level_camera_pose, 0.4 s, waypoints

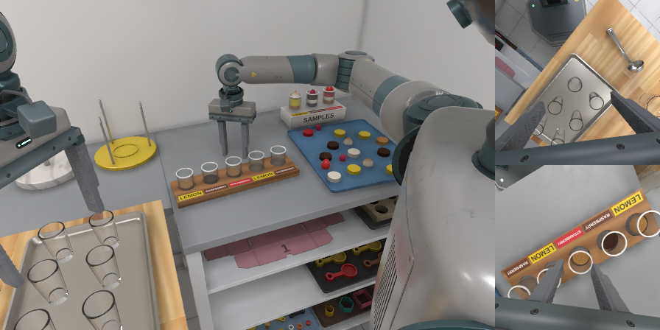R -58 538 867, 0 100 0, -96 0 29, 54. L -271 323 319, 0 100 0, -37 0 -93, 128. Base. Camera 637, -2 56 83, 100 4 0
R486635467500600500404500529054 L432581330500600500463500407128 B500500500

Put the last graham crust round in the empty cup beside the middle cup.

R523632480499600500409499542054 L433581330500600500463500407128
